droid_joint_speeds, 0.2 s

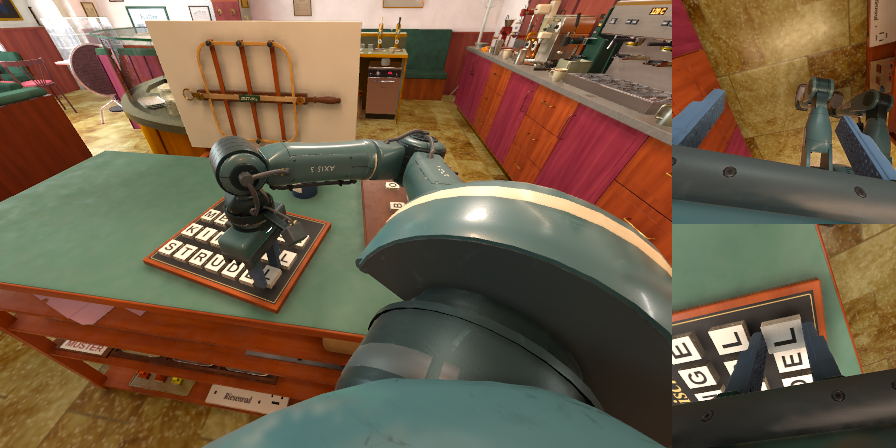R joints 71 63 -66 129 -92 101 -130, 348 -241 51, 0 0 -100, -24 97 0, 36. L joints 4 111 16 124 119 -94 37, 309 349 190, 0 0 -100, 0 -100 0, 110. Torso joints 264. Base. Head -55 40. Camera 78 -70 411, 44 -63 -64, -82 -57 0

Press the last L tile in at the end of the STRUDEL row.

[-0.10, 0.02, -0.05, 0.01, -0.12, -0.09, -0.03, 0.76, 0.01, 0.00, 0.00, 0.00, 0.00, 0.00, 0.00, 0.00, 0.000, 0.000, 0.000, 0.00, 0.00, 0.00]
